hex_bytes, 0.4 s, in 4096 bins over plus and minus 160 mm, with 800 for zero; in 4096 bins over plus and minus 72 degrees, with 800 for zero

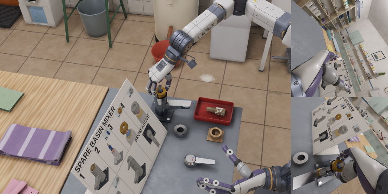R -18 1085 1040, -2 100 0, -87 -2 -49, 38, tips 15 21 124, 25 73 125, 5 74 125, -9 40 60, -21 40 54. L 122 882 558, -77 -15 62, 63 -18 75, 96, tips 15 12 123, 21 -106 124, 4 -106 125, -13 -107 122, -28 -104 102. Camera 1218, -5 73 68, 100 7 0

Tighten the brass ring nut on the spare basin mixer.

80380580080580CC1BC257F479983380283880F80983781C7F480B7ED7FC8137DD800800801800800800000800800800800800800800800800800800800800800800
